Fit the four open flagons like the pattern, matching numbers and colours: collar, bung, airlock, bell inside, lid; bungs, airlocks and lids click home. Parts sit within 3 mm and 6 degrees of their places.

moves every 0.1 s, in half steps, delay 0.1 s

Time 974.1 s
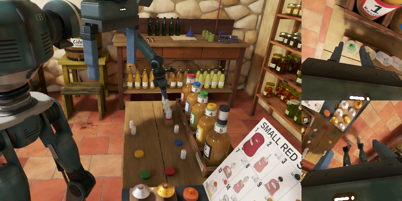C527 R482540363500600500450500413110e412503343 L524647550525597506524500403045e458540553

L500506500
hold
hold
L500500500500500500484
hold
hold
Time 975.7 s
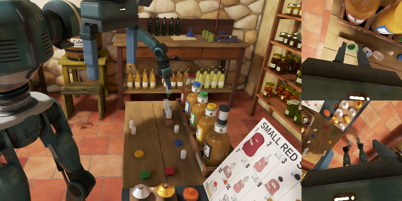C527 R482540363500600500450500413110e412503343 L531624540526597506520500402030e455533555

L540432437500508500500
L543436435500506500500
L545440433498506500500
L547442431500506500500
L547446429500506500500
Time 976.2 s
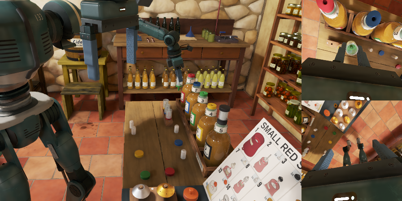C527 R482540363500600500450500413110e412503343 L542606522526597503514500401030e462540550

L548450428500506500500
L550454426500506500500e555528447
L552460424500506498500e559524437
L553468420500506498500e558524429
L551480420500506500500e554516424
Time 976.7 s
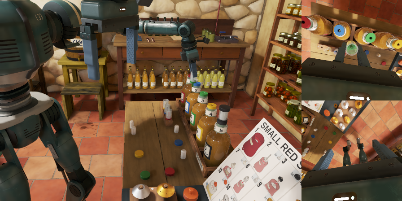C527 R482539363500600500450500413110e412503343 L556593502526597502507500400030e478549534

L540490437500504500500
L527498459
L512502481500502498500
hold
hold
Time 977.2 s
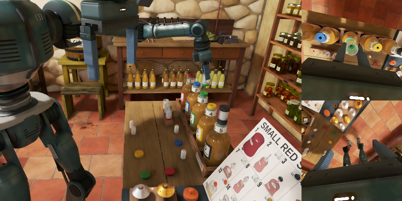C527 R482540363500600500450500413110e412503343 L564591489526597501504500400030e484550524

hold
L500510502
L498518502
L498520502
L500520500
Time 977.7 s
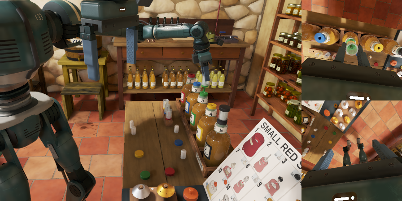C527 R482540363500600500450500413110e412503343 L564593489526597501504500400030e484551525

L500526500
L500528500
L500526500
L498524500
L498526502500500502500
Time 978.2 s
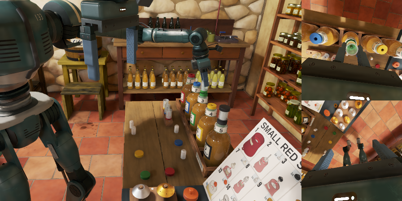C527 R482540363500600500450500413110e412503343 L564600489526597501504500400030e483553525

L498532502499500504500
L496544503
L496554503501500506500
L496556503
hold
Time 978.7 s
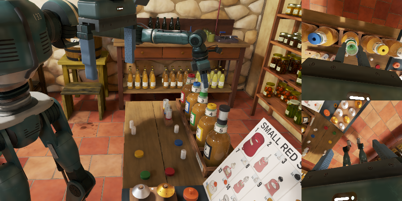C527 R481539363501600500450500413110e412503343 L564601489527596501504500400030e484554524

hold
L498530502501500504500
L498508502502500502508
L500502500
L498500500500500502513
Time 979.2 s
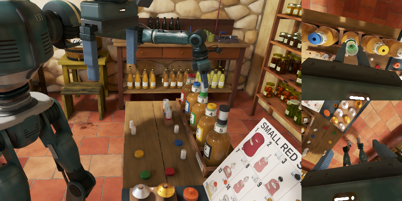C527 R482540363500600500450500413110e412503343 L564601489526597501505500400031e483554525

L498500500500500500500
hold
hold
L502494502
L500474500
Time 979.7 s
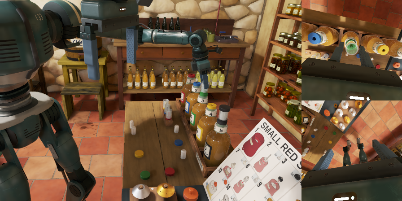C527 R482539363500600500450500413110e412503343 L564600489526597501505500400043e483554525

L492454501
L459454507500498500500
L427472517500494500500
L417506536500492500500
L423536549500492502500
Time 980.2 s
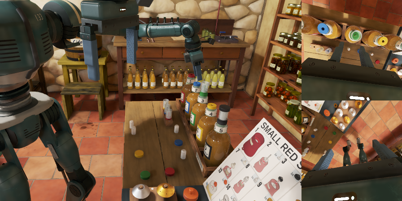C527 R482540363500600500450500413110e412503343 L551593494527596503508500400043e476549537

L437560554500492502500
L446572556500492502500
L453576554498494502500
L459578553498494500500
L463582552500492500500
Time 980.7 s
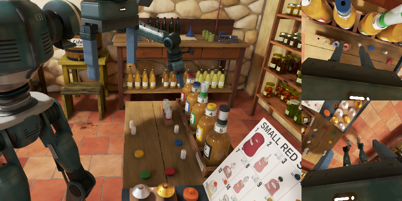C527 R482540363500600500450500413110e412503343 L536612508526596504515500401043e463542550

L465584550500492502500
L468586548500492502500
L470584545500494500500
L474568533500496500500
L481548522500496500500
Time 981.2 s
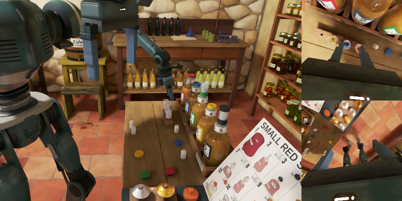C527 R482540363500600500450500413110e412503343 L528634520525597505522500402043e460541552

L491526511
hold
hold
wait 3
L500500498
hold
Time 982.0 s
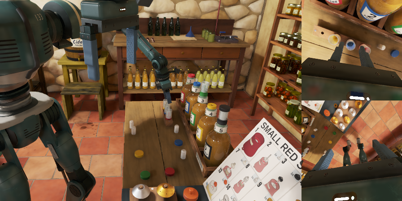C527 R482540363500600500450500413110e412503343 L527637522525597506523500403043e460542552

hold
hold
L500518500
L500538502
L498546502
L498540502
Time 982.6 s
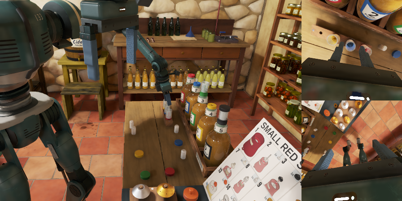C527 R482540363500600500450500413110e412503343 L527643522525597506523500403043e462545550

L498526500
L500512500
L500506500
L500502500
hold
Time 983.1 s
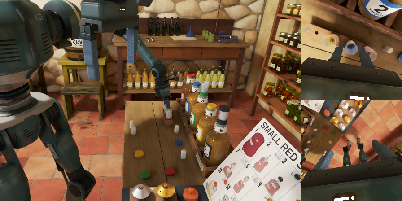C527 R482540363500600500450500413110e412503343 L526648522525597506523500403043e463548550

L502498500500500500485
hold
L500500500
hold
L500498500500500500490
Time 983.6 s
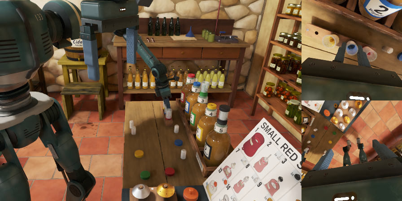C527 R482540363500600500450500413110e412503343 L527648522525597506523500403031e463548550

L500482500
L502460498
L510434499
L518416498
L529408498500502500500
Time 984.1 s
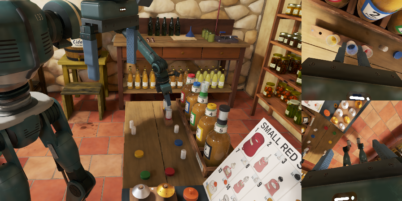C527 R482540363500600500450500413110e412503343 L528637522525597506523500403030e460541552

L535408496
L537408497500502500500
L539408497500502500500
L539410497502502500500
L539410495502502500500
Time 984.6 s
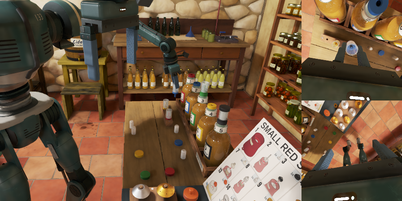C527 R482540363500600500450500413110e412503343 L538611521525597505521500402030e460538552

L545412496500502500500
L553420495500502500500
L571444495500502498500e552532458
L584472493e560532443
L569490493502502500500
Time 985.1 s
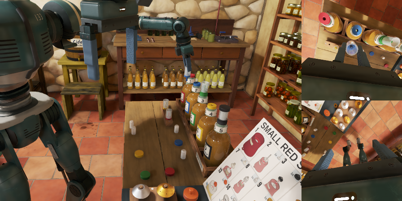C527 R482539363501600500450500413110e412503343 L553591519525597504518499402030e471545543

L547504496
L524504499
hold
hold
hold
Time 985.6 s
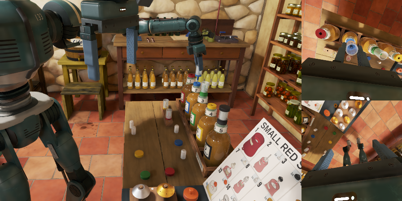C527 R482540363500600500450500413110e412503343 L562591519525597505518500402030e476548537

hold
hold
hold
L500502500
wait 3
L498508500
